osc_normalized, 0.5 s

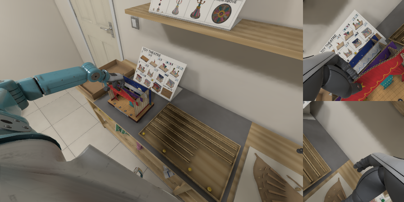R 395 -339 1074, 0 0 -100, 100 0 0, 96, tips 15 -12 123, 21 106 124, 4 106 125. L 488 460 973, 10 6 -99, -98 18 -8, 3, tips 15 -37 124, 21 -55 125, 4 -54 125. Base. Head 28 49. Camera 102 37 1480, 58 31 -76, 47 -88 0

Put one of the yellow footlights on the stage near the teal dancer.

[0.000, 0.000, 0.000, 0.000, 0.000, 0.000, -1.00, 0.000, 0.000, 0.000, 0.000, 0.000, 0.000, 0.000, 0.000, 0.000, 0.000, 0.000, 0.195, 0.000, 0.000, 0.000, 0.75, 0.000, 0.017, 0.001, 0.001, -0.026, 0.000, 0.000, -0.033, 0.000, 0.000, 0.000, 0.000, 0.000, 0.000]
